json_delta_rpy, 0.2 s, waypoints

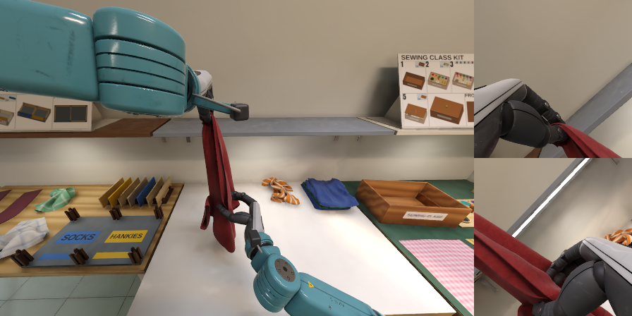R 520 29 1040, 56 83 0, 83 -56 -1, 39, tips 15 20 124, 21 73 126, 4 74 125. L 533 68 1287, 64 1 -77, -77 -1 -64, 0, tips 16 -42 125, 22 -53 126, 3 -46 125. Base. Head 0 28. Camera 169 0 1367, 89 0 -46, 0 -100 0

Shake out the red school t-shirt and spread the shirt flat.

{"right": {"position": {"x": -0.4, "y": -1.5, "z": 0.0}, "rotation": {"roll": 0.1, "pitch": 0.0, "yaw": -0.1}, "grip": 0.13, "thumb": {"thumb_x": 2.0, "thumb_y": 19.3, "thumb_z": -4.5}, "index": {"index_x": 0.0, "index_y": -17.5, "index_z": -4.0}, "middle": {"middle_x": 0.0, "middle_y": -5.9, "middle_z": -2.0}}, "left": {"position": {"x": 0.1, "y": 0.1, "z": -0.2}, "thumb": {"thumb_x": 2.4, "thumb_y": -31.9, "thumb_z": -16.1}, "index": {"index_x": -3.2, "index_y": 22.9, "index_z": -11.1}, "middle": {"middle_x": 1.3, "middle_y": 10.5, "middle_z": -6.0}}}
